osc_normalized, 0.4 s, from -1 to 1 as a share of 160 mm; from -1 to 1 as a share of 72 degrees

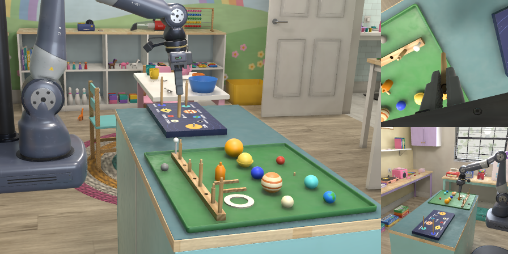R 460 13 202, 10 -2 -99, 15 99 -1, 9. Base. Camera 104 -1400 523, 26 92 -29, 97 -26 3

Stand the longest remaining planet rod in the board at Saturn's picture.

[0.071, 0.557, -0.060, 0.001, -0.001, 0.191, 1.00, 0.000, 0.000, 0.000]
